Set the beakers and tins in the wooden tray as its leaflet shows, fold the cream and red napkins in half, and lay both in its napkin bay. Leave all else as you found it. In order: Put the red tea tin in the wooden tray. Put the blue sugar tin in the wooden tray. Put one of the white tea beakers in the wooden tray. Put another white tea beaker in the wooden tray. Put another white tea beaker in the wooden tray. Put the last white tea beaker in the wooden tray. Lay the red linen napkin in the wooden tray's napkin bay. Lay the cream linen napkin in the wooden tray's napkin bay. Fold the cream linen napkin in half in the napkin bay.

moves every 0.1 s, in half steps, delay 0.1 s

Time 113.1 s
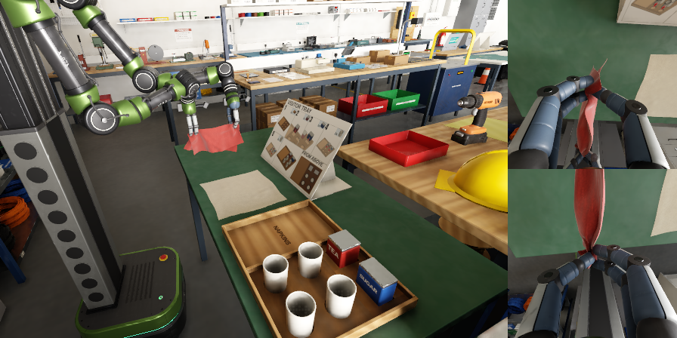C528 R425604535500600500538500408000t500495642i512509644m488506645e372560458 L471604551500600501536501407000t500505641i512493644m488493644e379549557

hold
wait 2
R492498479 L490496479
R485496456 L483496458500498500500
R475494425 L474494431
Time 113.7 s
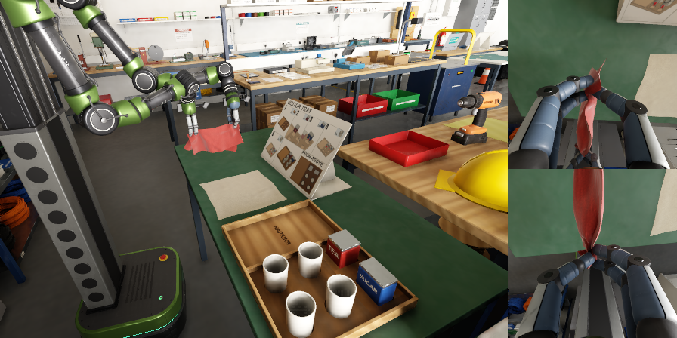C528 R425604533500600500538500408000t500495642i512509644m488506645e371560457 L471604549500600501536501407000t500505641i512493644m488493644e378550556

R470492406 L467492414500496500500
R468492396500498500500 L465490402
R468492392 L463492401
R468494394 L465492400500498500500
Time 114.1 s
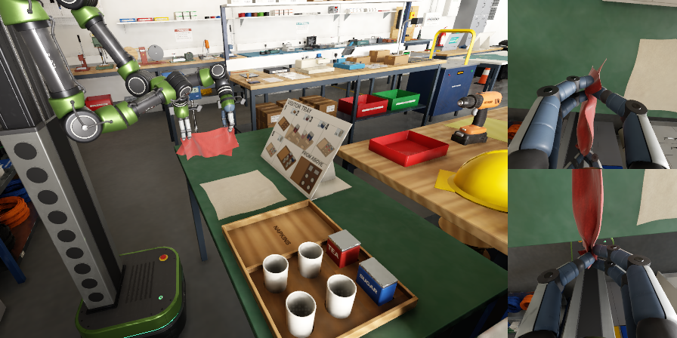C528 R420603515500600500539500408000t500495642i512509644m488506645e360562445 L465603533500600501538501407000t500505641i512493644m488493644e372553550

R468494394 L465492400500496500500
R468494396498498500500 L465492402
R469492398 L466492404498496500500
R471494414 L470492420
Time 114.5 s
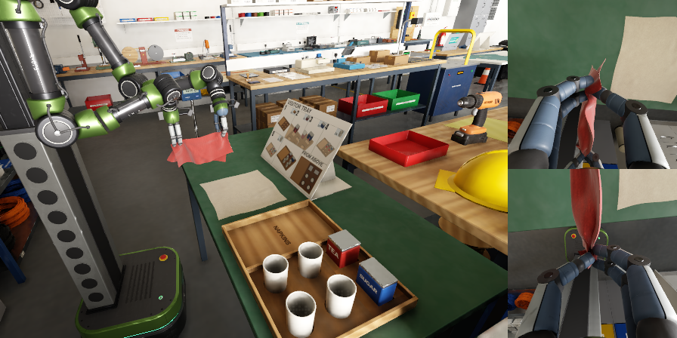C528 R415602499500600501540500408000t500495642i512509644m488506645e351561439 L460602518500600501539501408000t500505641i512493644m488493644e368555546

R477494433 L475496437
R485496462 L486496464
L493498485
hold
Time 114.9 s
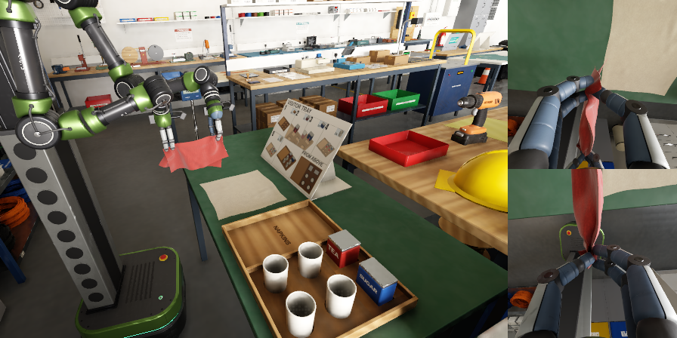C528 R412601488500600500540500408000t500495642i512509644m488506645e342560436 L456601507500600501540501409000t500505641i512493644m488493644e366555543

hold
hold
R498500500
L496498501
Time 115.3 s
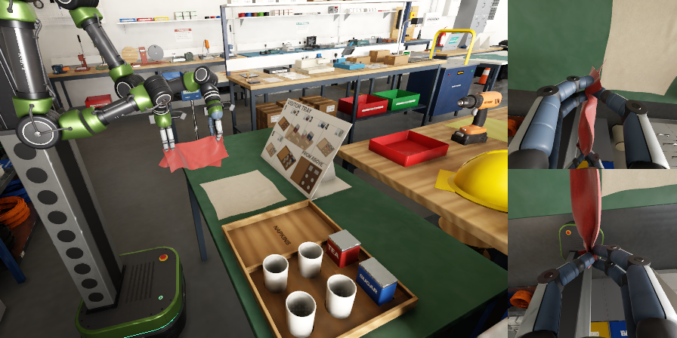C528 R412601488500600500540500408000t500495642i512509644m488506645e342560436 L457601507499600500540501408000t500505641i512493644m488493644e366555543

L496498503
hold
hold
hold
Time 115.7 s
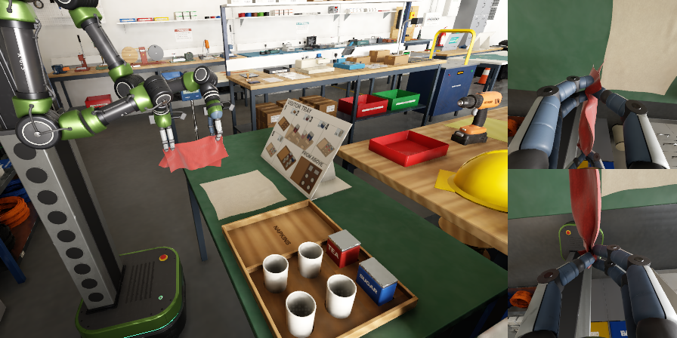C528 R412601488500600500540500408000t500495642i512509644m488506645e342560436 L456601508499600500540500408000t500505641i512493644m488493644e366555543

hold
hold
B502497500
B506490500
B510482499
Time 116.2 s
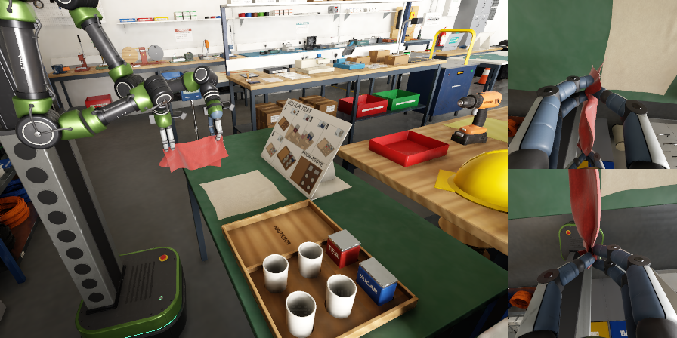C528 R412601488500600500540500408000t500495642i512509644m488506645e342560436 L457601507500600500540500408000t500505641i512493644m488493644e366555543

B514473499
R503500491502500500500 B518466498
R503500491 B523459498
B526453498
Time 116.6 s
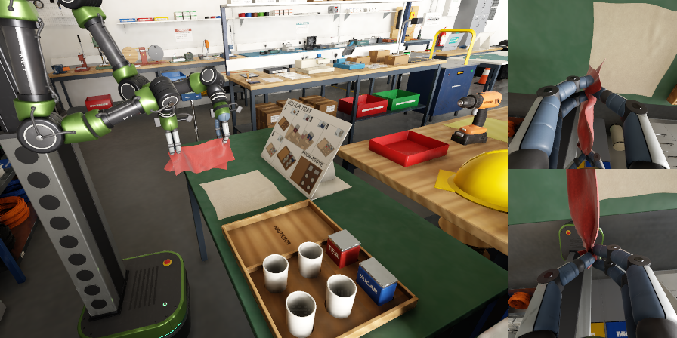C528 R421601477500600500539500408000t500495642i512509644m488506645e350560427 L466601497500600500540500408000t500505641i512493644m488493644e374555534

B528448498
B530444498
B532441497
B533439497
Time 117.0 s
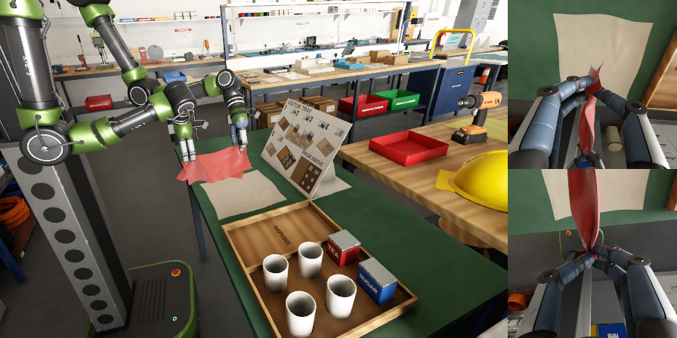C528 R439601457500600500539500408000t500495642i512509644m488506645e366560409 L483601476500600500539500408000t500505641i512493644m488493644e391555515

R498500498 B534438497
B534438497
B533439497
B531442498
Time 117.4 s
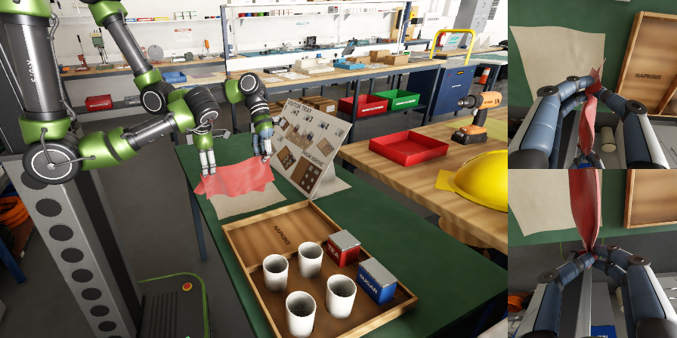C528 R459601433500600500538500408000t500495642i512509644m488506645e385560386 L504601452499600500538501408000t500505641i512493644m488493644e411555493

B530446498
L494498503500500498500 B527450498
B524456498
B521462498
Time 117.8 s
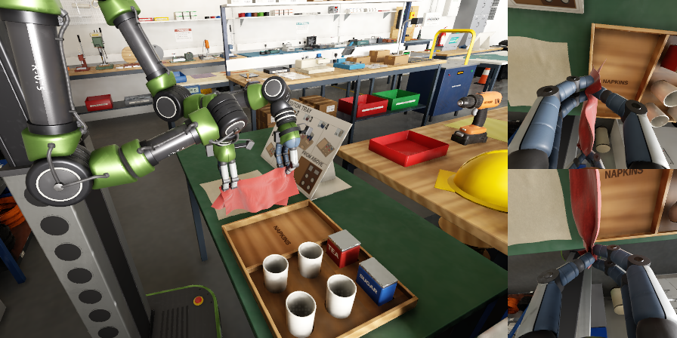C528 R476601413500600500538500407000t500495642i512509644m488506645e402560365 L521601431500600501538501407000t500505641i512493644m488493644e429555472

B517469498
B513476499
B508485500
B504493500
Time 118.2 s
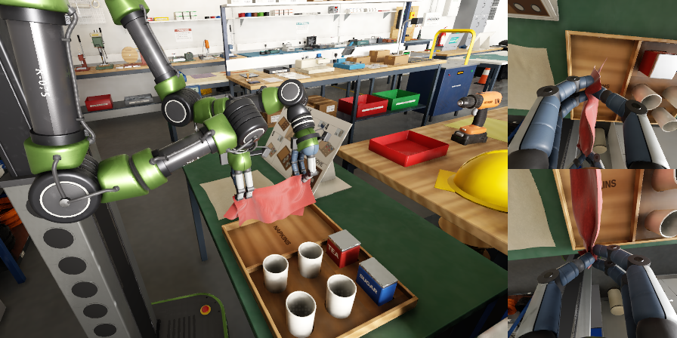C528 R485601402500600500537500407000t500495642i512509644m488506645e412560353 L530601420500600501538501407000t500505641i512493644m488493644e439556460

hold
hold
hold
hold
